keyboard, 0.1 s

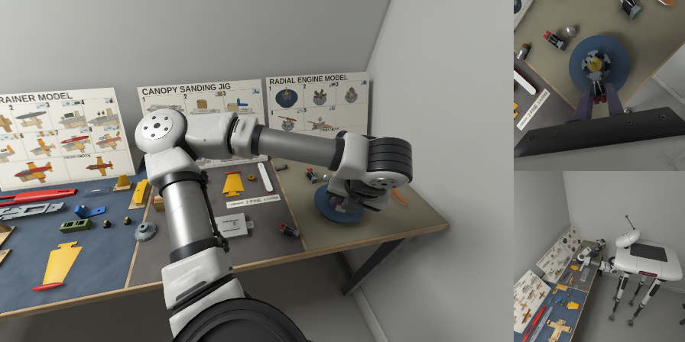R 223 398 310, 12 92 38, 90 6 -42, 24. Base. Head -11 43. Camera 497, 0 68 73, 100 0 0

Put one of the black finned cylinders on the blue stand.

> f2 x24
